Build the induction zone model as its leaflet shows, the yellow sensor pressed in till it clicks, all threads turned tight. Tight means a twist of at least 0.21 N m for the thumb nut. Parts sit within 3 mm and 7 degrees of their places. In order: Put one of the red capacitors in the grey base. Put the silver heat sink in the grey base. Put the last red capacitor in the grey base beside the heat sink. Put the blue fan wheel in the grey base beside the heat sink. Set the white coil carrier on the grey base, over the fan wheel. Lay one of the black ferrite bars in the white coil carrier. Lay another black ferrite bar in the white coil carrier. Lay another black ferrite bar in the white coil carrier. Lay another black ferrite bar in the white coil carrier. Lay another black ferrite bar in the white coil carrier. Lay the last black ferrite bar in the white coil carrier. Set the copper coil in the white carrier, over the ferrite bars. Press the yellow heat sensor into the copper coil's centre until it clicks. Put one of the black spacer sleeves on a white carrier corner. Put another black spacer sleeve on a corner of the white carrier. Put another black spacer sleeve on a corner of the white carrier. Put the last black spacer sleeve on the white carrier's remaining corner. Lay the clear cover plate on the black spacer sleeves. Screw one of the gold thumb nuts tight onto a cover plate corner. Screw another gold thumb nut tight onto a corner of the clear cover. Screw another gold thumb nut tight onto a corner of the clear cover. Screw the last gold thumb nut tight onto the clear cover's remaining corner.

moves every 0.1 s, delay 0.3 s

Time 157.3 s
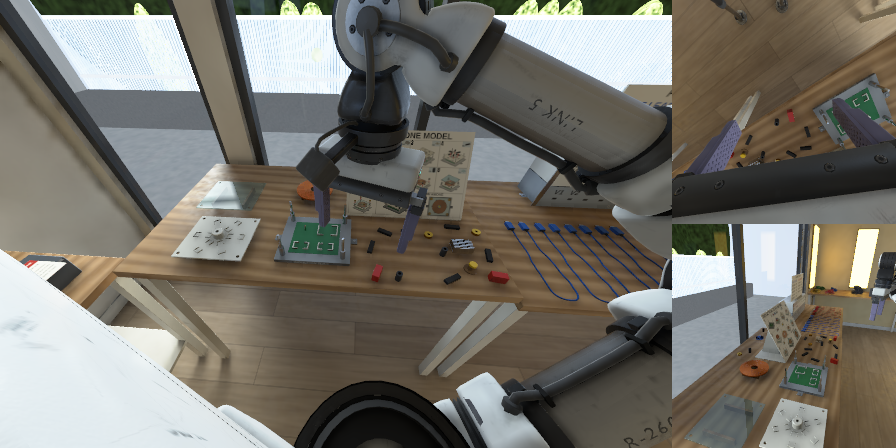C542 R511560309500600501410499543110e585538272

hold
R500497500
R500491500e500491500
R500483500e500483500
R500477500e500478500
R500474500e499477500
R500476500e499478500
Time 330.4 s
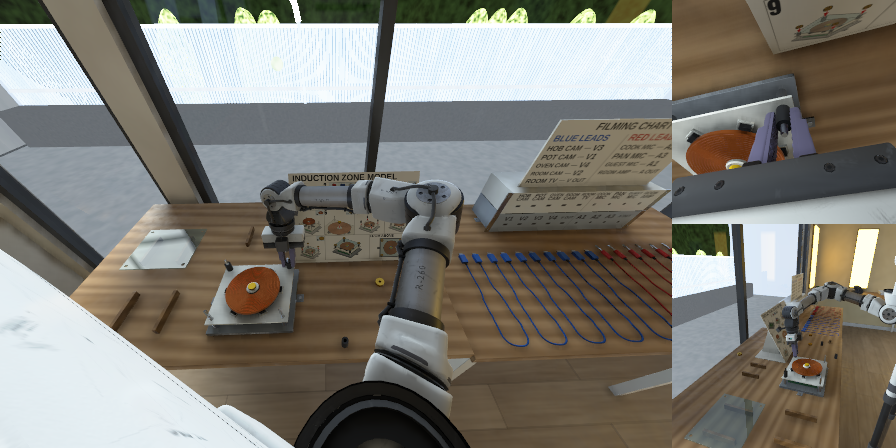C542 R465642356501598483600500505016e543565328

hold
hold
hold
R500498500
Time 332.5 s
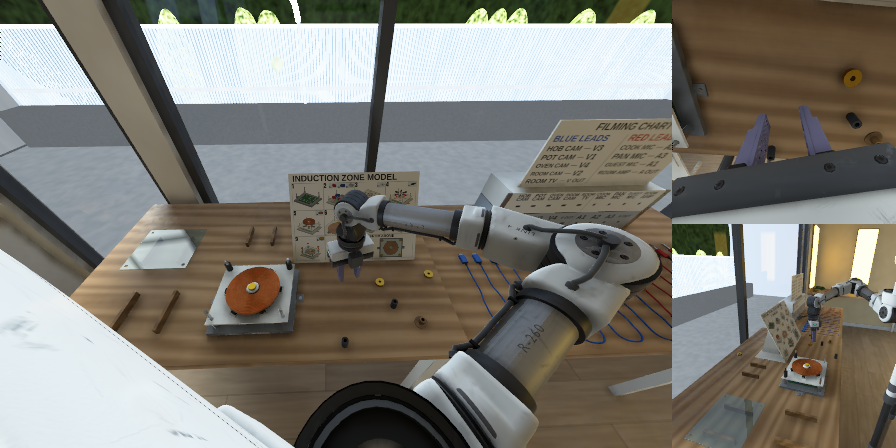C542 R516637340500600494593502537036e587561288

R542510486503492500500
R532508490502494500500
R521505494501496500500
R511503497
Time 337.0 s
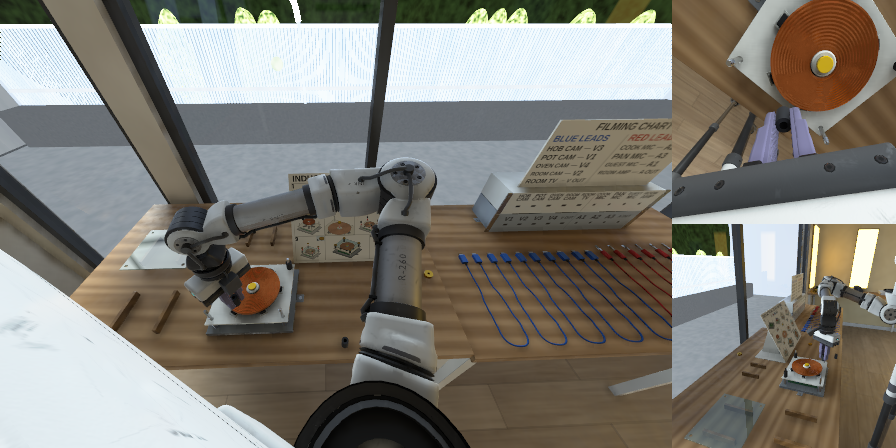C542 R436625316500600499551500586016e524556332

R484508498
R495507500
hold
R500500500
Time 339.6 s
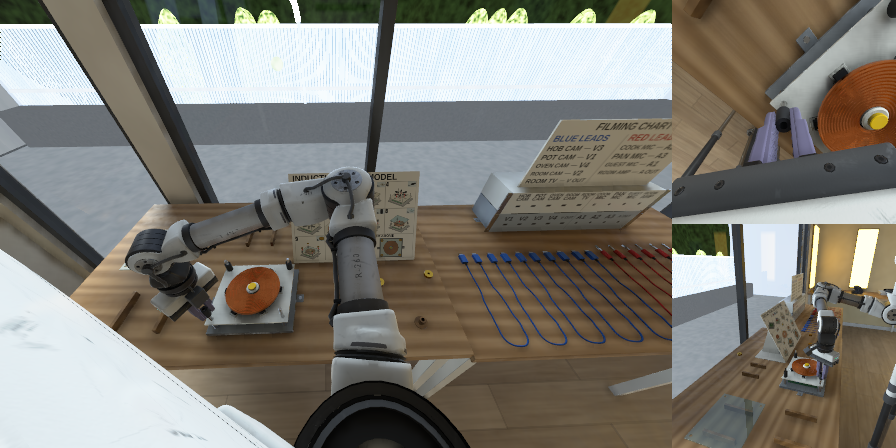C542 R420636315500600500546500589016e506562334

R500511500
R500514500
R500513500
R500509500
R500505500500500500511
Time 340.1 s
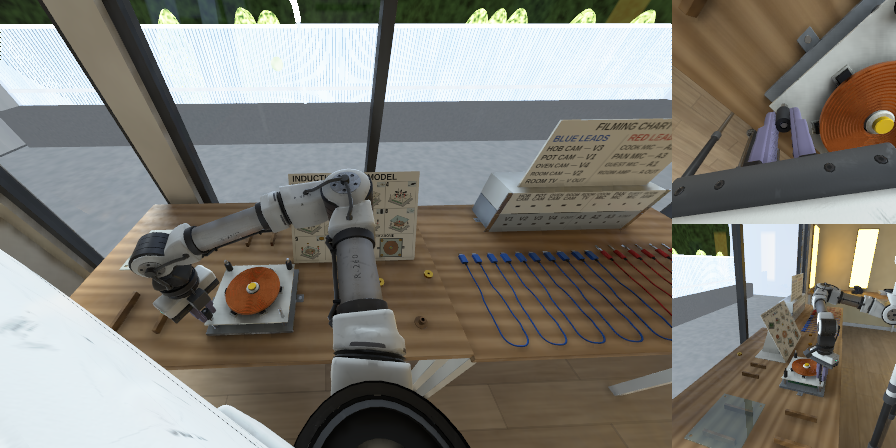C542 R420640315501600500546500589016e506564334

hold
hold
hold
R500499500
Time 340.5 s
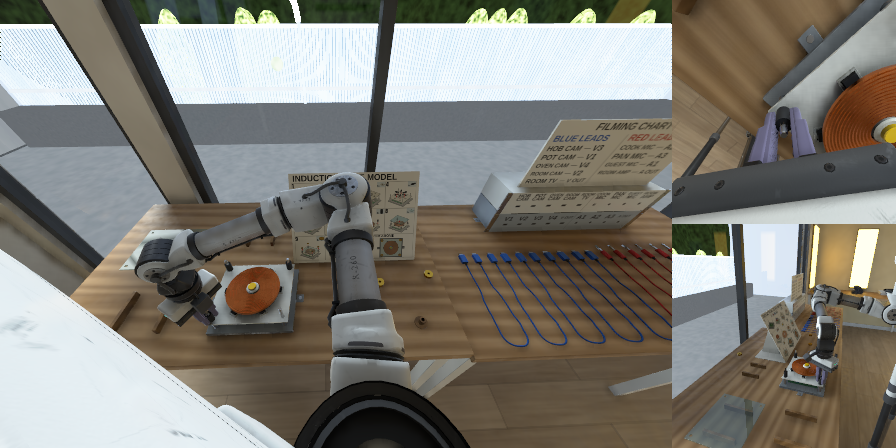C542 R420643315501600500546500589020e506565335

R500493500
R502485500500499500509
R509476499499495500500
R518472498498489500500
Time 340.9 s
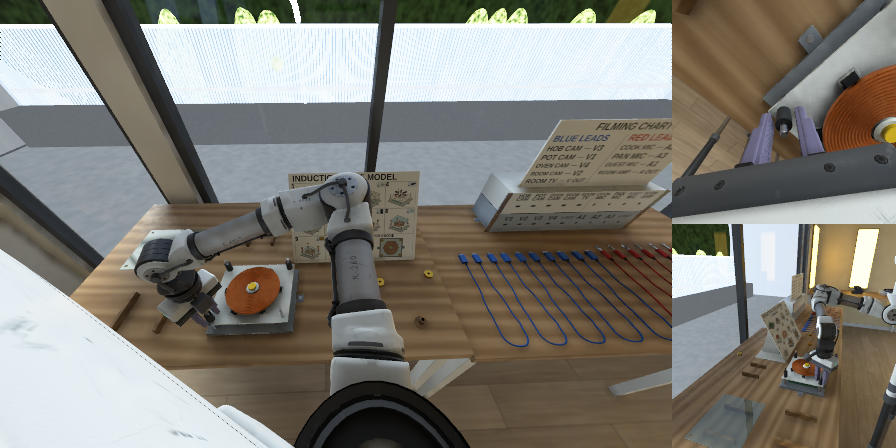C542 R420642315501600500546500589027e506565335

R533481496496480500500
R546493493495472501500e550508497
R553498493494469502500
R553498493494469502500
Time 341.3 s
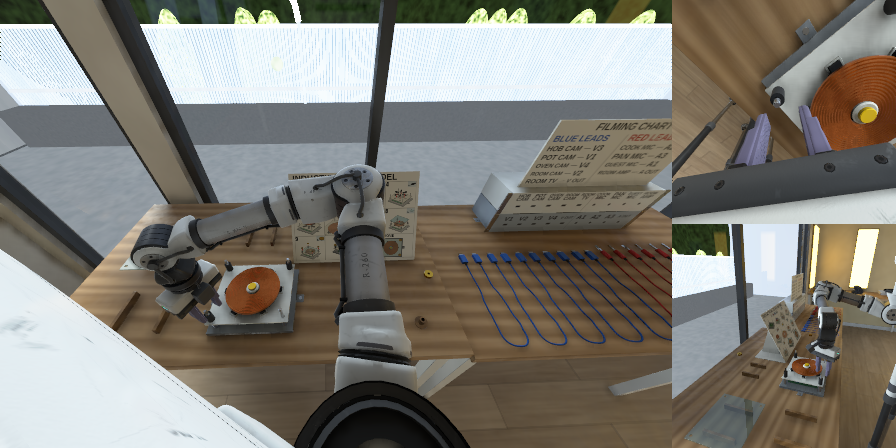C542 R428632314501600497531503595036e515561334

R553498493494468502500
R553499492494468503500
R553499493494468504500
R553498493494468504500
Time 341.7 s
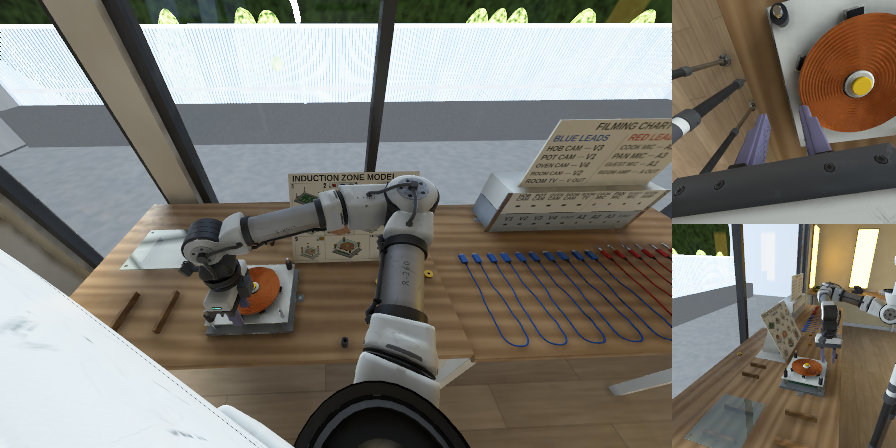C542 R451631311500599490485510598036e539566330

R552498493494468505500
R552498493494469506500
R553498493493469506500
R553499493494469506500
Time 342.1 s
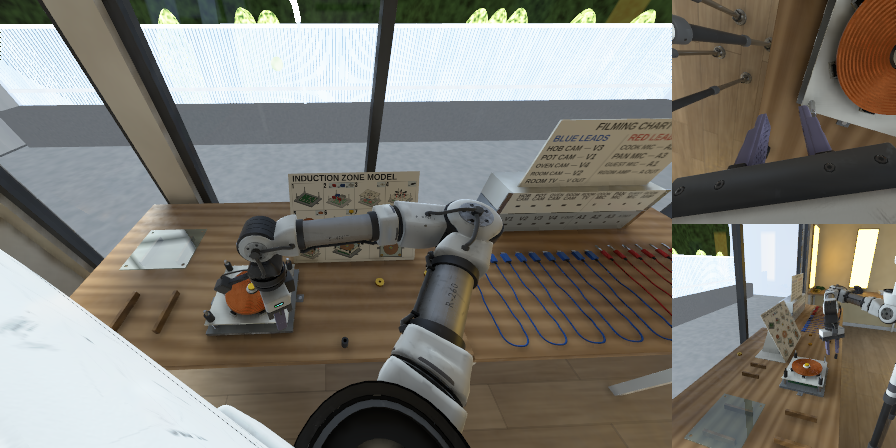C542 R474630309500598482441514579036e563572318

R550504493494468508500
R546510494493467509500e531510456
R534520495493468509500e521510467
R522527497495471508500e511518480
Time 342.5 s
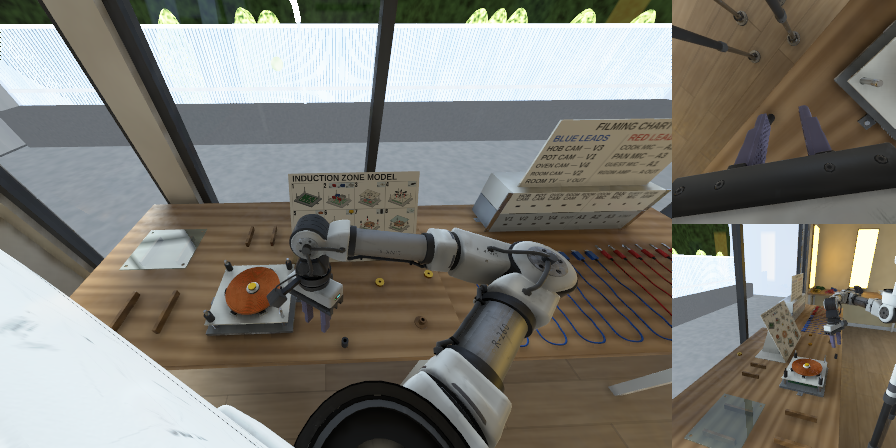C542 R496630306500597474410512543036e583581299

R510526498496478507500
R504520499497486504500
R501511500499493502500
hold
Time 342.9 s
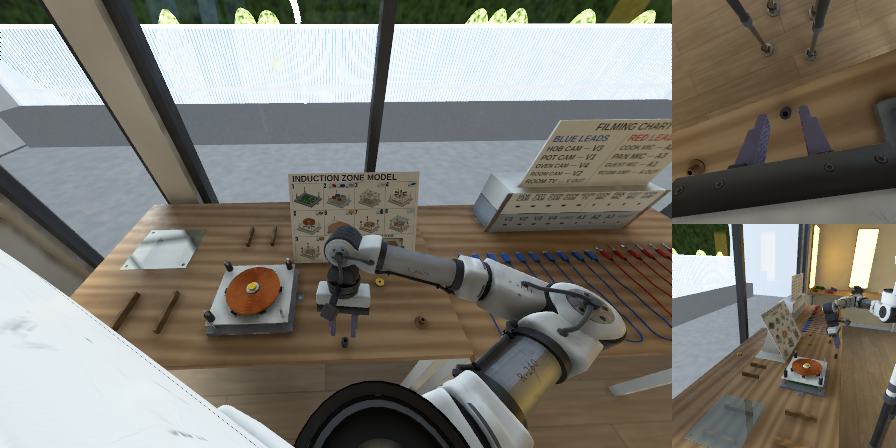C542 R506640304501594467400501502036e589588288

hold
hold
R500506501
R501514502
R502520502
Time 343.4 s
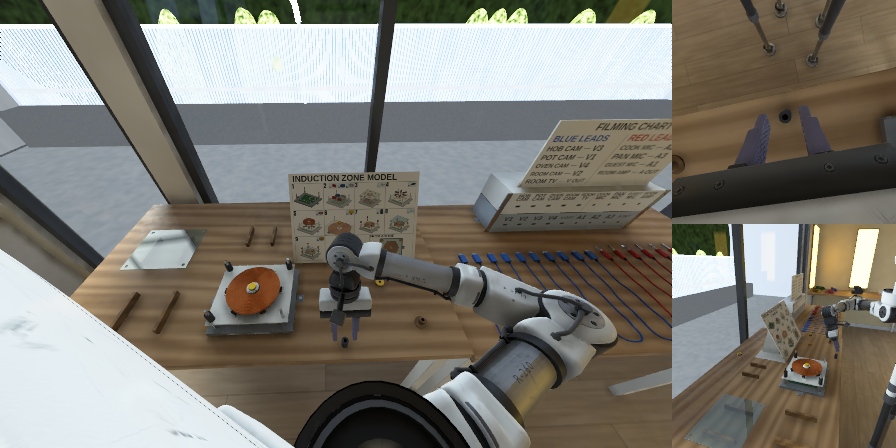C542 R507643304501594466400500496036e589590288

R501522501
R500520500
R500516500500500500464
R500509501
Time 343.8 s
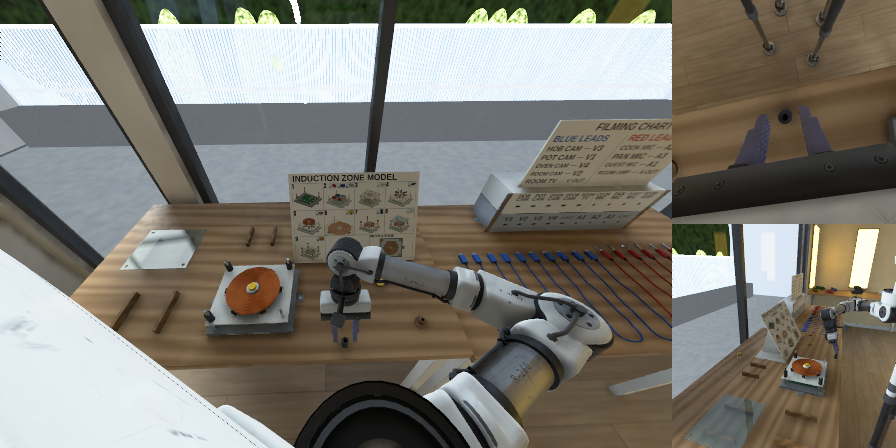C542 R507650305501594466400500496036e588593288

hold
R500500500
hold
hold
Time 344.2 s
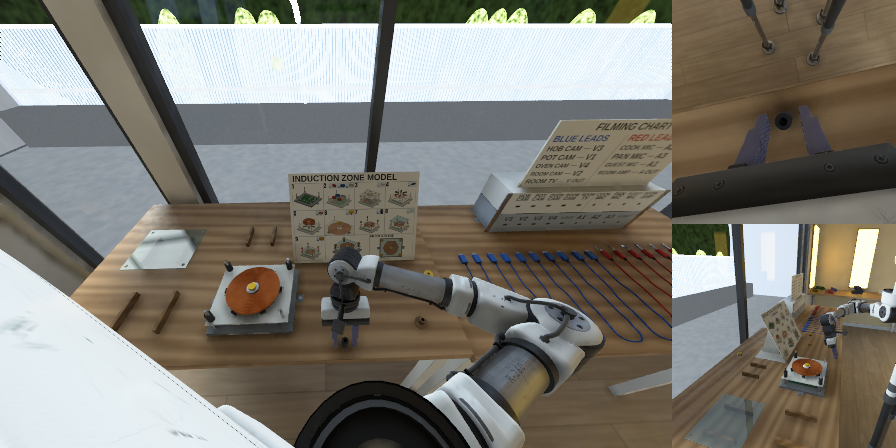C542 R507655305501594466400500496024e588595288

hold
hold
R500493500
R497486501
R486482505
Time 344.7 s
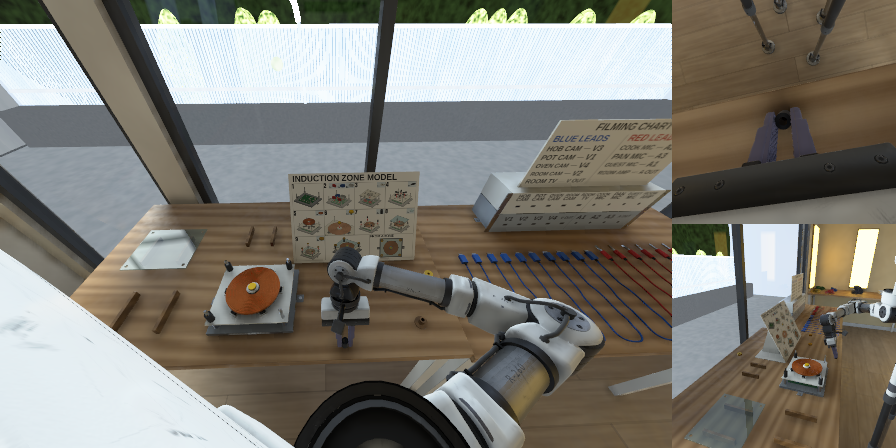C542 R507655305501594466400500496017e588595287

R475479510
R466477513
R462475514
R460474515
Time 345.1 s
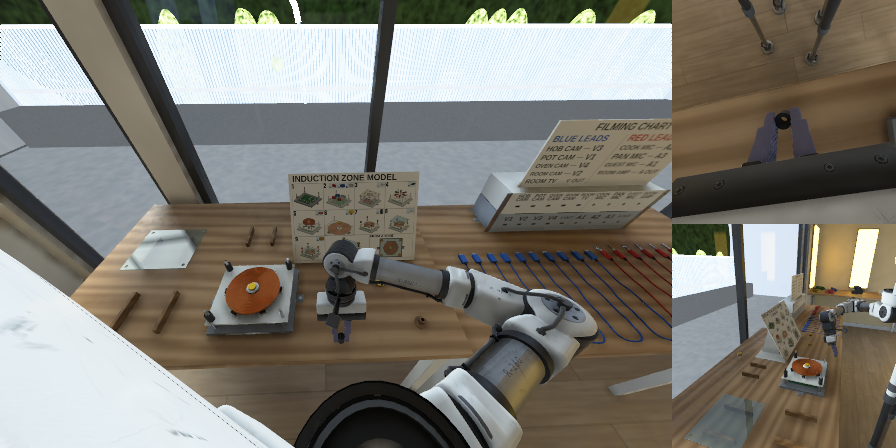C542 R502648307501594466400500496017e585592294

R460474516500500500500
R460474515
R460475515
R463477514
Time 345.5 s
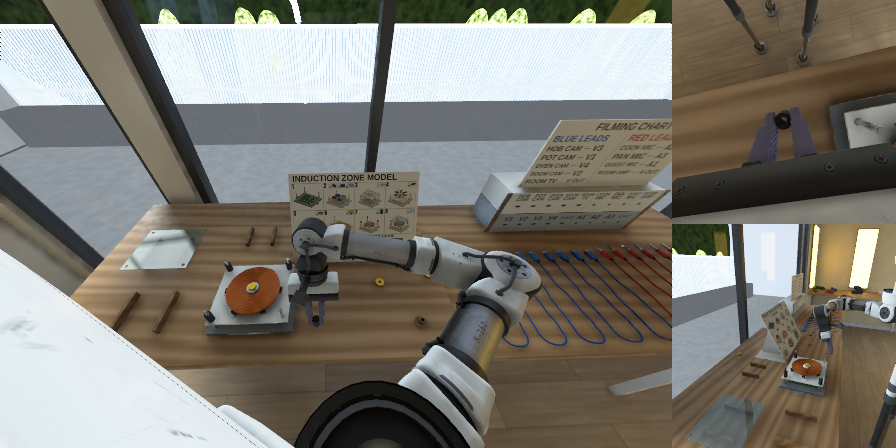C542 R485637313502594465400500496017e571587312

R468480512
R479491508
R489501504
R496504501
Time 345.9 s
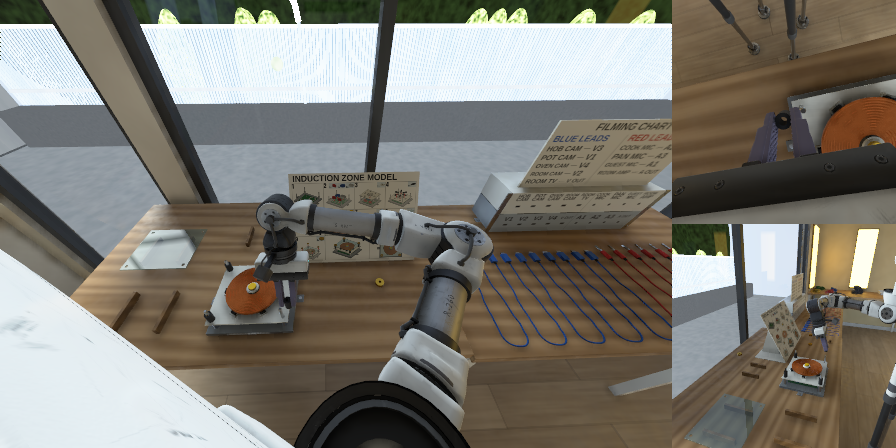C542 R469627319502594465400500496017e556581323

R499502500501500500500
hold
hold
hold
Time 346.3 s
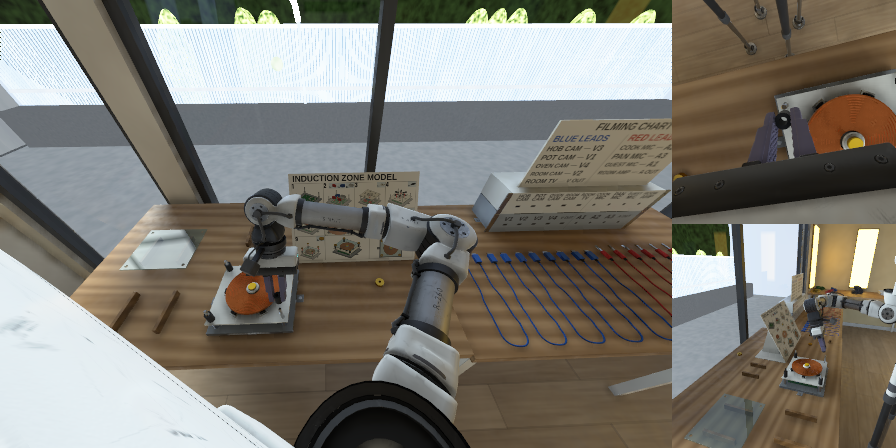C542 R466627320501594466400500496017e553582325

R500502499
R500503497
R501504496
R501504496
R501504496
